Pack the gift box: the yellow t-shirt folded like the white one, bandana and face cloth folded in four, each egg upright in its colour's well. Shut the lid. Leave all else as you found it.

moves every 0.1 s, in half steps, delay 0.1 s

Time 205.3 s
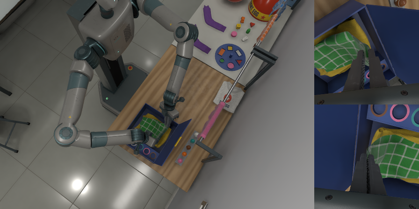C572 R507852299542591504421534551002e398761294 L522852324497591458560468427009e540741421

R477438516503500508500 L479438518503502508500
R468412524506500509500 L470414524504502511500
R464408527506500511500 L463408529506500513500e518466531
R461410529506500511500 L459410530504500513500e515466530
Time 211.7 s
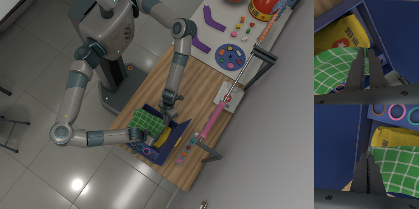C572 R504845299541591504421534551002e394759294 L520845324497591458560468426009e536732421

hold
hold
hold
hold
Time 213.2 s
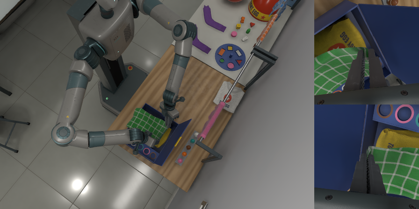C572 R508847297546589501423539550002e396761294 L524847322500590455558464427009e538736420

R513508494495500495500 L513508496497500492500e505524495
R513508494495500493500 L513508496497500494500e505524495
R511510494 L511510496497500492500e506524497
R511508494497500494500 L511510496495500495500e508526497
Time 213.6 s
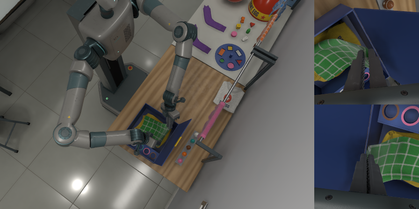C572 R510849295549587499424543549002e397762294 L526849320503588454556460428009e539739420

R511506494497500494500 L511508496495500495500e509528496
R509506496495500495500 L511506496495500495500e508524497
R506504499 L508504499e506520497
Le501514496
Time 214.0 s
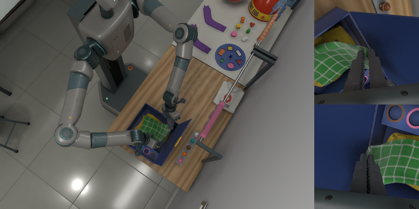C572 R512851294551586498425545548002e398763294 L528851319506587452555457429009e540742420

R500498502500500498500
hold
hold
hold
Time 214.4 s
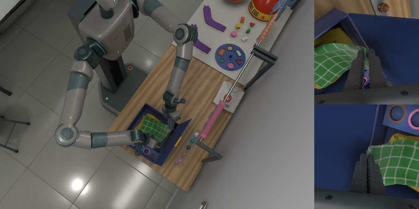C572 R513852294552585497426547548002e398763294 L529852319507587451555455429009e540742420

hold
R498506502501502504500 L497506505502498502500e511526502
R497514505503502506500 L495514505505498505500e519542505
R495520505506500509500 L493520507505500507500e525554506
R493518507506500509500 L493520507506500509500e523552506
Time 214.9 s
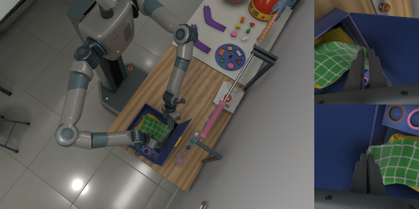C572 R512853294551586497426546549002e399763293 L528853319506587452556457429009e541745420

R490516510506500509500 L492518510504500509500e521548506
R486516511503500508500 L490516512506500509500e519548507
R484514511503500508500 L486514513505500507500e518546507
R484512513505500507500 L484512513505500507500e516542507
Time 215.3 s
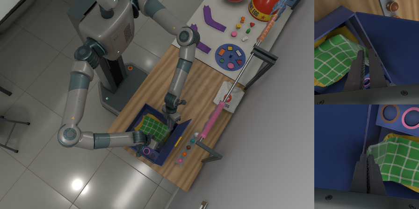C572 R511856295547589501423540550002e401763293 L527856320501589455558462428009e545752422

R480510516506500509500 L480510516503500508500
R477510518506500509500 L477508518503500508500
R471508521503500508500 L471508521505500507500
R469508522503500508500 L470508524505500507500
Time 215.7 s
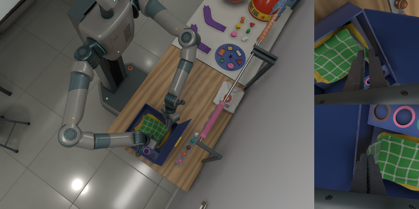C572 R508859297542591503422535551002e401764293 L524859322497590457559467427009e548757423

R467508522503500508500 L468508524505500507500
R467510522505500507500 L468510524503500508500
R468512524505500507500 L468514524503500508500
R466516524 L468516524505500505500
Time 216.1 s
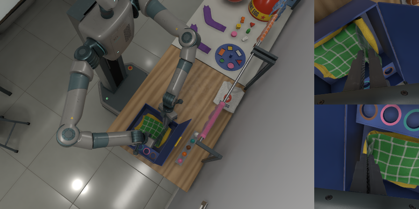C572 R503860300539592506420530552002e399764293 L519860325494591460561472426009e548758423

R466518526503500506500 L466518524505500505500e495512493
R464522527503500506500e486518501 L464520527505500505500e495512493
R464522525503500508500e488518500 L465524529503500506500e497514494
R464524527503500508500 L465526529503500506500e500518498
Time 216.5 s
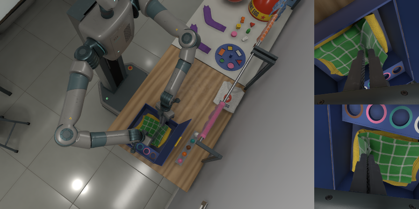C572 R497864304536593508419526553002e396766294 L513864329490592462562476425009e548759423

R464524527503500506500 L465528529503500506500e502530498
R464528527503500506500 L465528529503500506500e506544501
R462530527503500506500 L462530527503500506500e509544506
R463532529503500506500 L463532529503500506500e509548506
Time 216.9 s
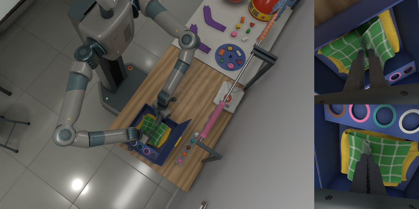C572 R492868307532594509419523553002e393768294 L508868332488592464562479425009e548762423

R462532527503500506500 L463532529503500506500e507554507
R462534527 L465534529e510562510
R466532524503500504500 L466532524503500504500e508562511
R467530522503500504500 L467530522503500504500e509574515
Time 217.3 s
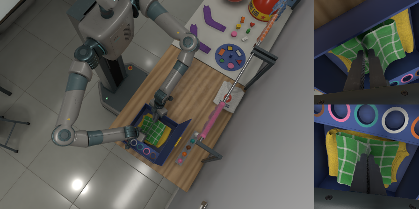C572 R485875312529595511418519554002e391770294 L501875337484593466563482424009e550770424

R471528521503500504500 L471528521e507584517
R473528519503500504500e492522501 L473528521502500502500e506588521
R477526518e492522503 L477526518502500502500e501578518
R477526516501500504500 L479526518504500501500e496568513
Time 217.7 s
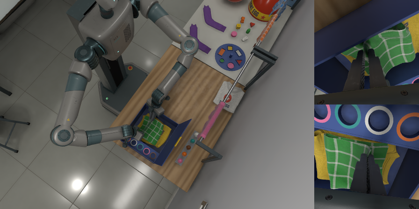C572 R480880316528595513418517554002e389773295 L496880341483593467563485424009e552783427

R478524516 L480524516e494556509
R482522513501500504500 L482524513e491548506
R488514510 L488516510502500500500
hold
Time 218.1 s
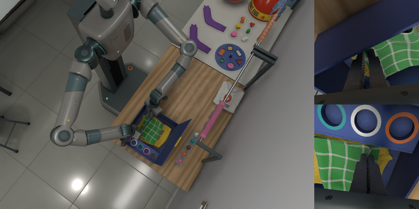C572 R476885318526596514417515554002e388775295 L492885343482593469563487424009e551793430

hold
hold
hold
hold
R496496503500500500510 L499496504500500502510
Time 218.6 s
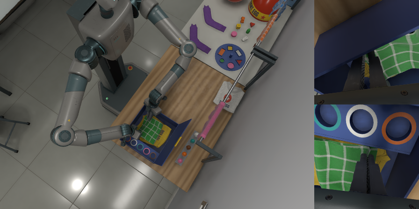C572 R476886319525596514417514554002e388776295 L492886343482594470563487424009e551795430

R495496505502500502517 L495498505
R493496505503500504500 L493498505501500504500
R493498507503500506500 L491498508503500506500
R493498507503500506500 L491496508503500506500
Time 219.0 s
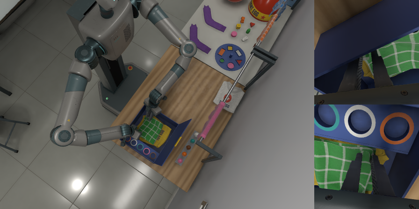C572 R475886319524596515417512554019e388776295 L491886344481593470563488423019e551795430

R492498510503500506503 L490496510505500507503
R488496510505500507500 L488496510505500507500
R486494513506500509500 L488494510506500509500
R490488510506500509500 L489490508504500509500
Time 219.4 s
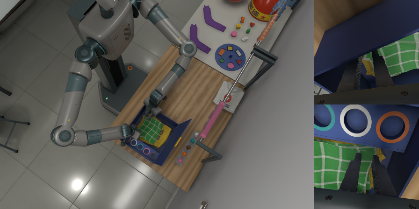C572 R473886320520596517417508555022e388775295 L489886345477593473564493423022e551796430

R495482507505500507500 L495484505503500508500
R502466502503500508500 L500468502503500508500
R508450501503500506500 L506450501503500506500
R510434498 L510434500503500504500
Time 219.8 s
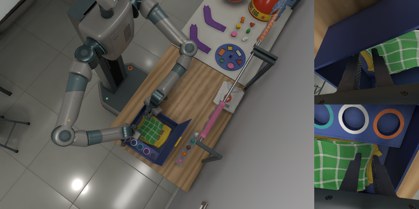C572 R473882320516597520416502555022e389774295 L489882345472593475564498423022e552796431

R512424500503498504500 L512422500502500502500e512454498
R514416498 L514416498e511446496
R516410497500500502504 L516410497500500500504e514440499
R518402497500500500500 L518404497
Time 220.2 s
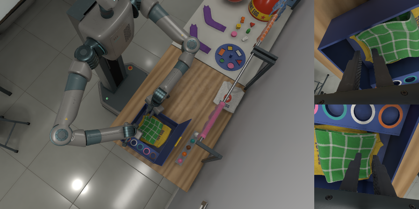C572 R475869320514597522416500554022e388771295 L491869345471593476564500423022e554789431

R518402497e498468500 L520402496e508462501
R512428500 L512426498e506462501
R507462503
hold
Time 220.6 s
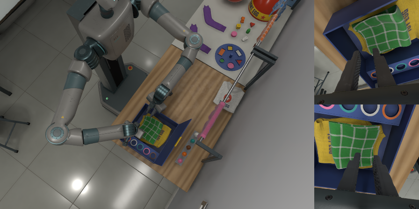C572 R478855319514597521416500555026e387766295 L494855344472593476564500423026e557780432

hold
L500498502
R498498502
hold
hold
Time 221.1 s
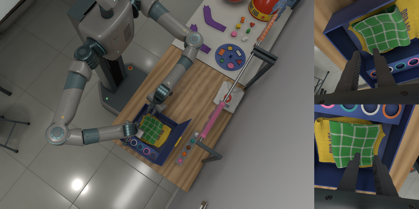C572 R478855319514597522416500554026e387766295 L494855344471593476564500423026e557778432

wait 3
R504484501498500498500 L512486522502512500503
R508470501496500499503 L527474540504526497505
R513460502 L538464552503536495500
R515458505494500499500 L538464554503540493500
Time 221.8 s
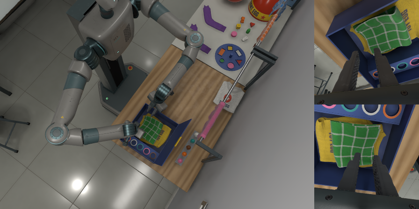C572 R478853318515597521416501554029e387765295 L496853346471593479560500420031e558777434

R517456505494500499500 L538466556505540493500
R519454505491500497500 L538466556504542491504
R523452506 L538466556504544491500
R524452508494500499504e528474497 L538468556504544489503e513468518
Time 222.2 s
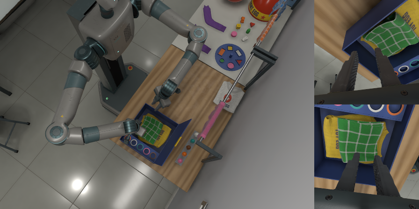C572 R481847319515597518416503554029e388763295 L502848354470595486542500409035e562774439

R526452510494500499500 L538472556504544489500e513470516
R526452510492500499500 L540474554502544487500e511468518
R528452509492500499500 L536474553502544487500
R528452509492500499500 L534476551502542487504
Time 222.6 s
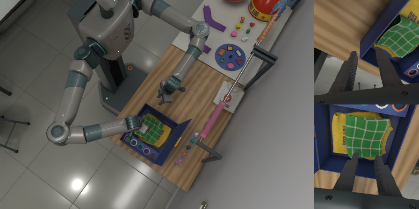C572 R486838320516598513416506554033e392759295 L510842364474597496513500401038e565768443

R528452511491502497500 L535476549500542488500
R529450513491502497503 L535478551500542488500
R531450517492500499500 L535480549500544488500
R534450518492500499500 L533480549498542488505
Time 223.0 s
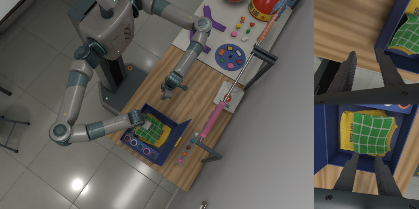C572 R491830321517598508417510555036e397755294 L516839372481598502488500401042e567764447

R538450520492500499500 L533482547498544486500
R540450521492502499500 L533482547496544487500
R541448525492500499500 L533482547496544487500
R543446525492500499503 L531484547494544487503
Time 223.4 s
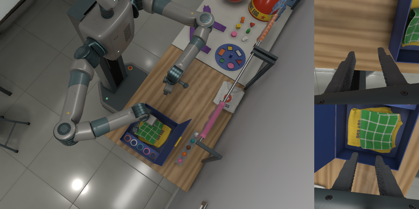C572 R497822324517598504417513554036e405750295 L522836380490599504462500407047e570760452

R543448525492500499500e559460510 L530484545494542487500
R543450525492502499500e559454514 L528486544492542487500
R543452527490502500500e559458514 L528486542492542489500
R546450528490502500500e564458517 L528486544490542488504
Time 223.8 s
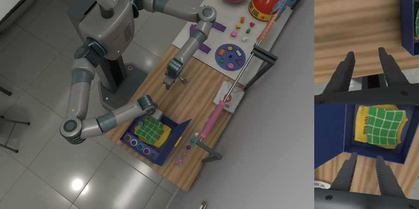C572 R505813327517598499417515554039e414743296 L527833387498600501440500420050e573757459

R550450528490502500500 L528484542488542488500
R552450527490502500503 L528484542488542488500e519488562
R552452527490500500500 L527486540488542490500e518488564
R551452525490500500500 L527486538486542490500
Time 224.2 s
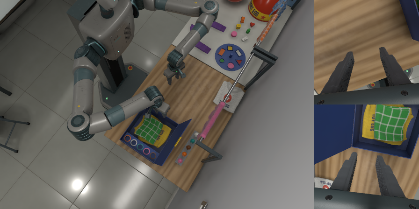C572 R513805331517598493418518554042e425735299 L532831394505600494422500438054e576755468

R553452525490502500500 L525486538484540491500
R555452525488502500500 L523486537482540491503
R560452526488502500500 L523488537482540491500
R562452528488502500503 L523488537481540493500
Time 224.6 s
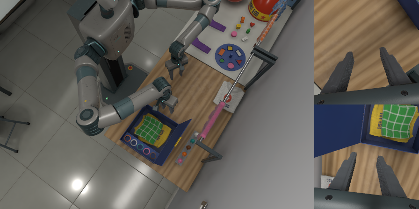C572 R522797335517598487418521553042e436729304 L537829400508598484409500459057e579754481

R561452526487502498500 L522488535481540493500
R559454524487502498500e567462547 L522488533479538496500
R561454524488502500500 L520488531479538496500
R563454525486504501500 L520488531477538498503
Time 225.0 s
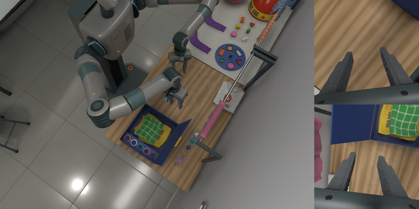C572 R533789339517596479419525553045e448722311 L541827406506595471402500482057e581757498

R567454525486504501500 L520488531477538498500
R569456524486504501503 L522488531476538500500
R571458522486504501500 L519488529476538502500
R573462521486504501500 L517490527474538505500
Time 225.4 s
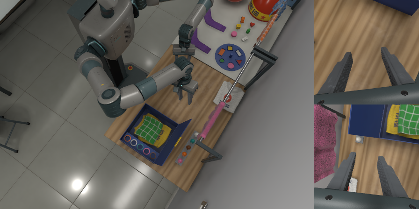C572 R545781343515595471420529552048e460716321 L545825411498591458400500504060e581762517

R575466519486504501500 L515490526472536505500
R576474517486504499500 L514492522472534505500
R575482513486504499500 L511492518473530507500
R573492511486504501500 L509492517475526507500
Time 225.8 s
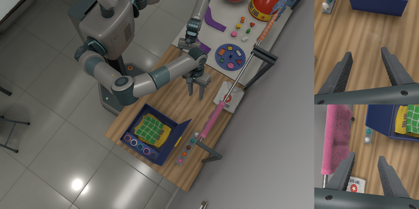C572 R557776346514593465421531552048e473714333 L548824415487584447403499524060e576768535

R568496508486502501500 L506492513475522509500
R564500505488504500500 L506494511477520508500
R562500503488502500500 L506496511477518510500
R562504503488504500500 L504494509477518510500
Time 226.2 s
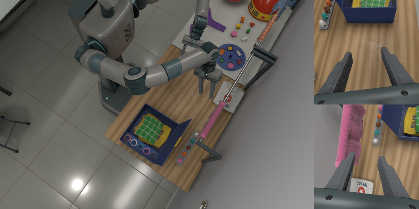C572 R571774348512589456422535551048e484715344 L550823418472573437408500540060e572773545

R563508503488504500500 L504494509477518510500
R563510501488504500500 L503494508479516510500
R557512498490504500500 L501496508481514509500e490524514
R552516497490502500500 L501498506481510509500e492520510
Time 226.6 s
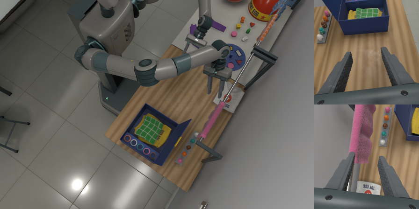C572 R583776349510586450423538551048e494720356 L551822420461562432413500549060e569778550

R550520493492502499500 L498498502483508509500
R545526492492502501500 L496498503483504509500
R531518492 L498496500489502506500
hold
